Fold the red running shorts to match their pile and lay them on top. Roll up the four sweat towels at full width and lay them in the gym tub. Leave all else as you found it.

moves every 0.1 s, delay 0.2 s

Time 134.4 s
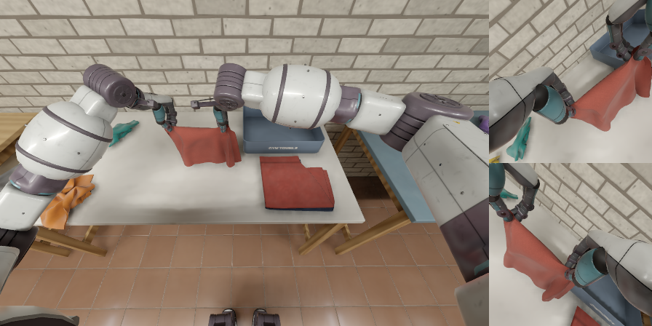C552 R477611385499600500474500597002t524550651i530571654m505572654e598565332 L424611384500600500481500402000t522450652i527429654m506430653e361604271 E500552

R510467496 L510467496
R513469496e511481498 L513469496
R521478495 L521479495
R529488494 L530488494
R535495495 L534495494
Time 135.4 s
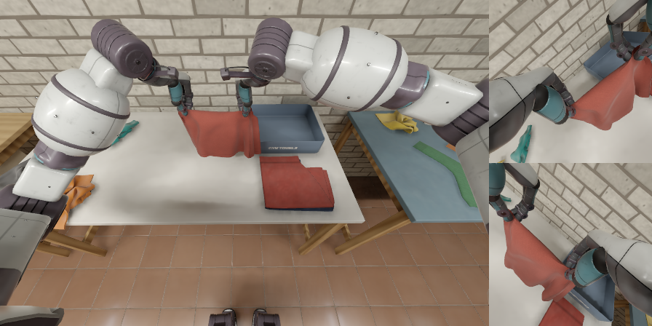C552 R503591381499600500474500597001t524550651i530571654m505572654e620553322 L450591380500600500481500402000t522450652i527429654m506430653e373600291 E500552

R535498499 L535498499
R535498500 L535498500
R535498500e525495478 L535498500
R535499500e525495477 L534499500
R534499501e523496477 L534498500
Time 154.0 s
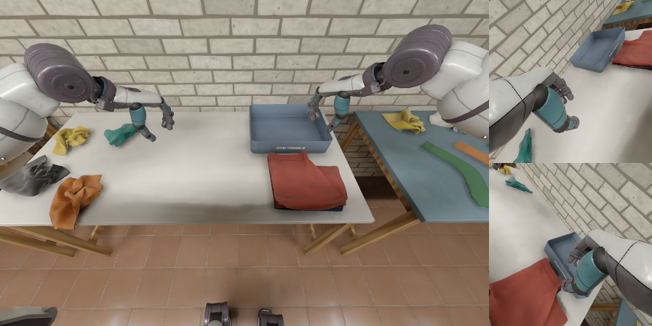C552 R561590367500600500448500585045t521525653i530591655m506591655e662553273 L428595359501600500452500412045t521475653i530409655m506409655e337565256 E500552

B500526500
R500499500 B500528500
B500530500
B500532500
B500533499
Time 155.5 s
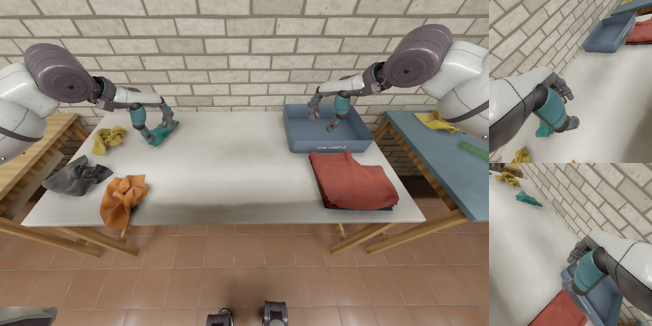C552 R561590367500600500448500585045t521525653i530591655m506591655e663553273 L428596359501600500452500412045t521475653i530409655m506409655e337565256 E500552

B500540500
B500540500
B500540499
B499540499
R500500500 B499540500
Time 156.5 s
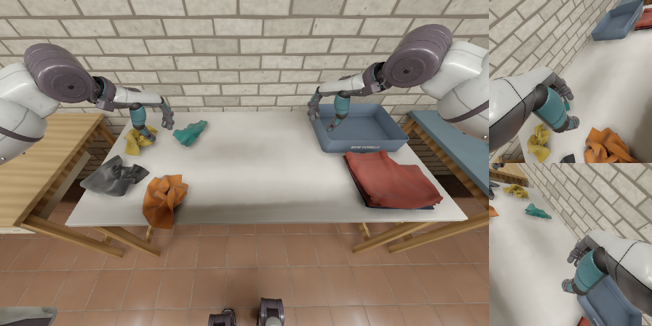C552 R561590367500600500448500585045t521525653i530591655m506591655e663553273 L428596359501600500452500412045t521475653i530409655m506409655e337565257 E500552

B499534499
B500533500
B500531500
B500529500
B500528500
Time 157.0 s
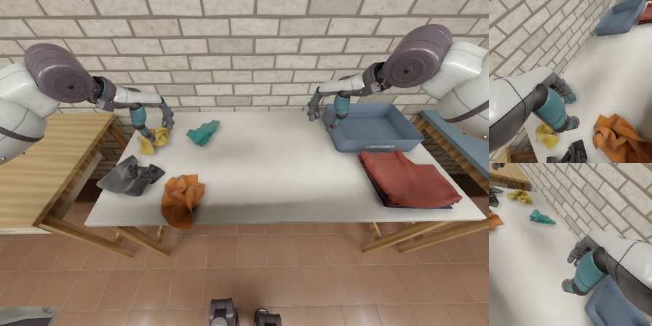C552 R561590367500600500448500585045t521525653i530591655m506591655e661553273 L428595359501600500452500412045t521475653i530409655m506409655e335565257 E500552

B500526500
B499524499
B499522499
B500520500
B500518500
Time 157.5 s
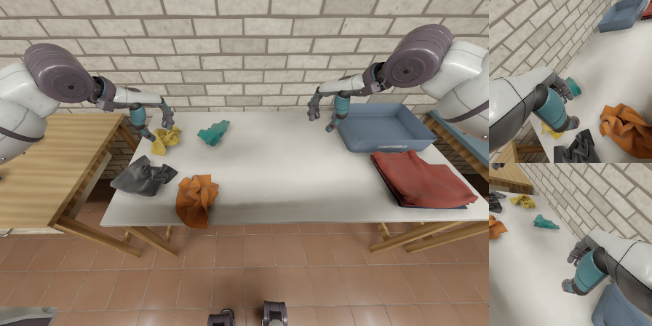C552 R561590367500600500448500585045t521525653i530591655m506591655e663553273 L428596359501600500452500412045t521475653i530409655m506409655e337565256 E500552

B500516500
B500514500
B500512500
B500509500
B500507500
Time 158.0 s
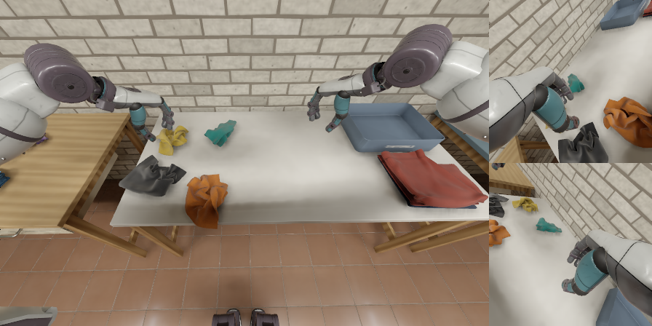C552 R561590367500600500448500585045t521525653i530591655m506591655e663553273 L428596359501600500452500412045t521475653i530409655m506409655e337565256 E500552

B500505500
hold
hold
hold
R495501500500499500500
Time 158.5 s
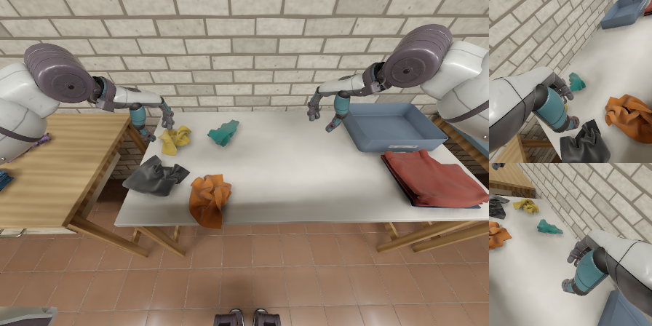C552 R561590367500600500448500585045t521525653i530591655m506591655e663553273 L428596359501600500452500412045t521475653i530409655m506409655e337565256 E500552

R487502500500497500500i500499500m500499500
R478504500500496500500
R471506500500495500500t501501500
R464509499500493500500
R460511499500491500500i500499500m500499500
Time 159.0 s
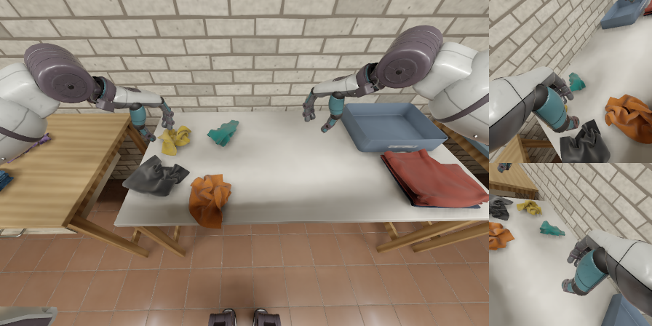C552 R556591367500600500445500584045t521525653i530590655m506590655e661554276 L428596359501600500452500412045t521475653i530409655m506409655e337565257 E500552

R458514499500491500500t500501500e481511529
R458515499500491500500e480511528
R458516500500491500500m500499500e479513527
R458517499500490501500e478514526
R459519499500490501500t500501500i500499500
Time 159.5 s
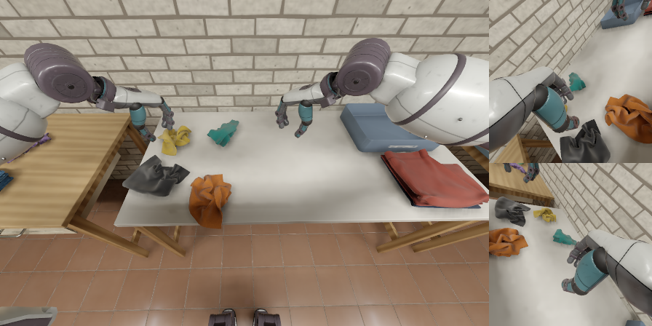C552 R535598366501600500433501574042t521527653i530589655m506589655e651560291 L428596359501600500452500412045t521475653i530409655m506409655e337565257 E500552

R461521499501490501500t500502500m500499500
R462522499501490500500t500504499i500497499m500498499
R462523499500490500500t500502500i500499500m500499500
R462525499500490501500m500499500
R464527500500490501500e475514517
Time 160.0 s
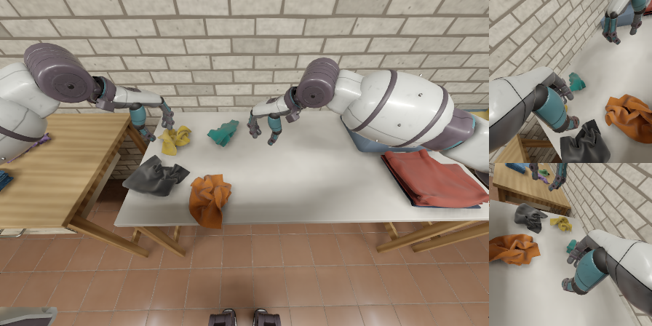C552 R513608365501600500420500560039t522528653i530588654m506588655e638569304 L428595359501600500452500412045t521475653i530409655m506409655e337565257 E500552

R466527500501489500500t500502500i500498500m500499500e475513517
R466527499501489501500t500501500m500499500e475515515
R467531498500489501500i500499500
R468531500500489501500i500499500m500499500
R469533500500489500500
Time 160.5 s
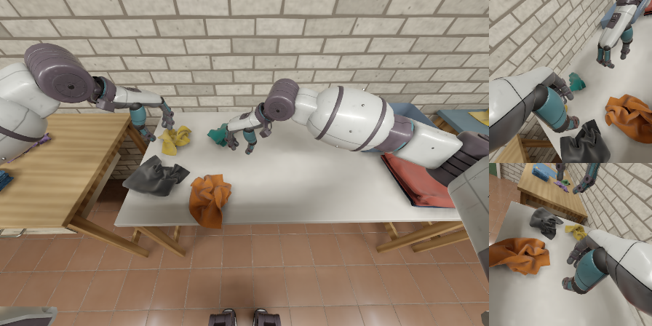C552 R492624364500600500409500541035t522530653i530586655m506586655e620579315 L428596359501600500452500412045t521475653i530409655m506409655e337565257 E500552

R470534499501489500500t500501500m500499500
R472534499501489501500t500504500i500498500
R473535499500489501500t500501500i500499500m500499500
R475536500500491500500e474515506
R478537500500494500500i500501500e477515504
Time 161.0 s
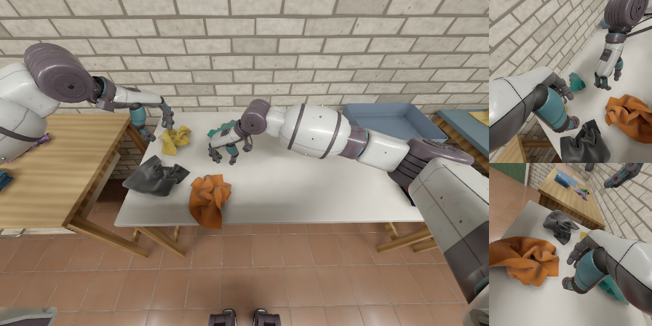C552 R477641364500600500403500523033t522531653i530585655m506585654e608587319 L428595359501600500452500412045t521475653i530409655m506409655e337565257 E500552

R485535500501496500500e483515500
R491530500501497501500e489514498
R496522500
R500517499
R500508500
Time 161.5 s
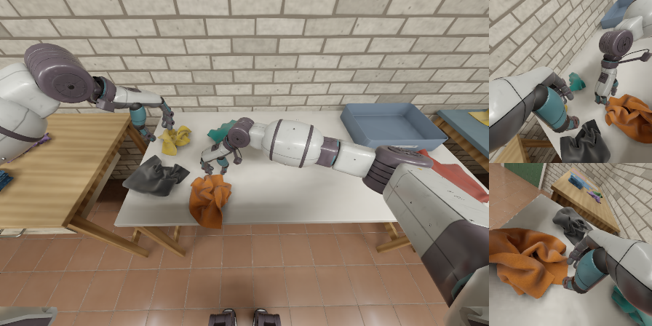C552 R467659364500600500401500512033t522531653i530585655m506585654e597595320 L428596359501600500452500412045t521475653i530409655m506409655e337565256 E500552

hold
hold
hold
R501502499
R501503497
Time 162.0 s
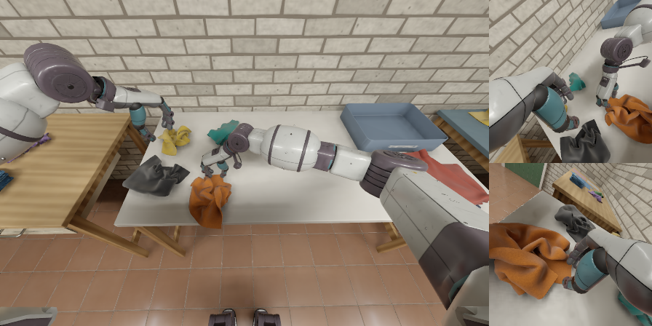C552 R467664364499600500401499511033t522531653i530585655m506585654e596597319 L428596359501600500452500412045t521475653i530409655m506409655e337565256 E500552

R500504496
R500503497
R500502498
hold
hold
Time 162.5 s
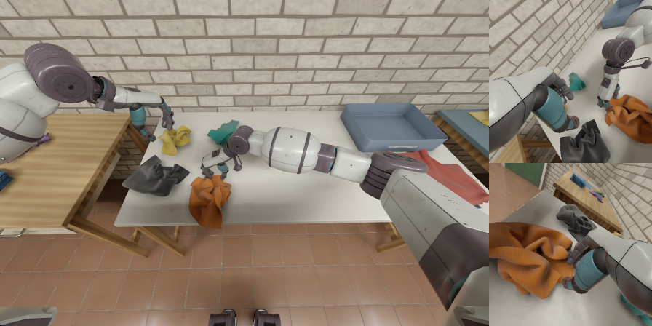C552 R467665362499600500401499512033t522531653i530585655m506585654e597598319 L428595359501600500452500412045t521475653i530409655m506409655e337565256 E500552

hold
R500501500
R500502500
R500503500
Rt499499500
hold
R500503500
Rt500501500
Rt501509498i500495499m500497499
Rt502518496i500489498m500495499
R500503500t502524493i500485496m500492497
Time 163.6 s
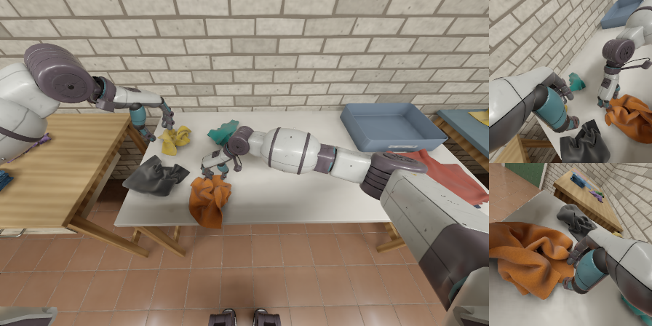C552 R467666362499600500401499512033t521531653i530585654m506584654e597598319 L428596359501600500452500412045t521475653i530409655m506409655e337565257 E500552

Rt502524492i500484495m500491497
R501502501i500488496m500493498
R501502501t501508498i500493499m500496500
R500502500t500504499i500495499m500498500
R500503500t500500501i500498500m500499501
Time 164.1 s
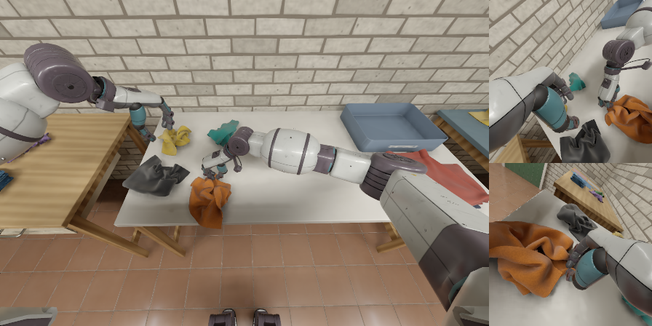C552 R467666362499600500401499511002t523552648i530572651m506576652e597598318 L428595359501600500452500412045t521475653i530409655m506409655e337565256 E500552

Rt499498502
Rt499496502i500501501
Rt499496502i500502501m500500501
Rt499496501
Rt499495501i500504501m500502501
Rt499495502i500506502
Rt500500501i500504502m500501501
Rt501505499i500500501m500499500
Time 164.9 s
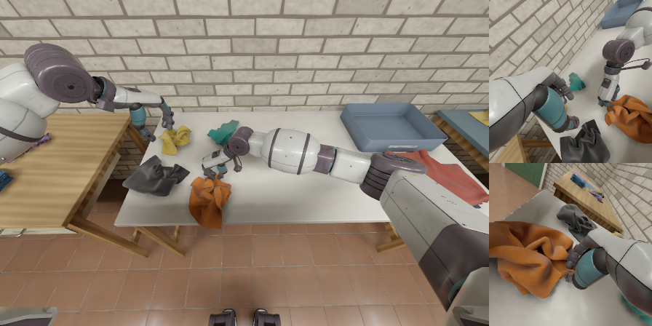C552 R467666363499600500401499511008t522545652i530572653m506575653e597599319 L428596359501600500452500412045t521475653i530409655m506409655e337565257 E500552

R500503500t501510497i500496499m500497500
Rt502516494i500492497m500495498
Rt502516494i500491496m500495498
Rt502521491i499486495m500493497
Rt502523490i499486494m501493497
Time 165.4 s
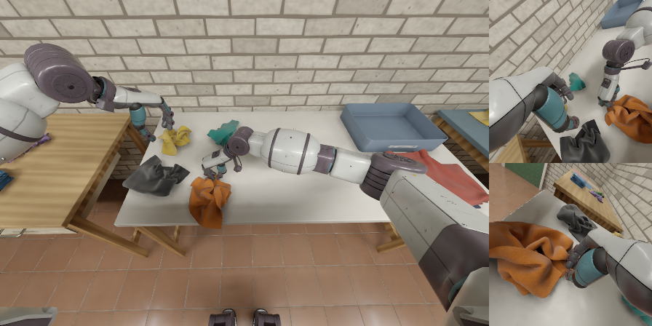C552 R466666362499600500401499511001t523550651i530571653m506573653e597599318 L428596359501600500452500412045t521475653i530409655m506409655e337565257 E500552

Ri499485494
R501503501500500499500t502523490m500495499
Ri500484494
hold
Rt503523490i500483494m501495498
R500504500t502524490
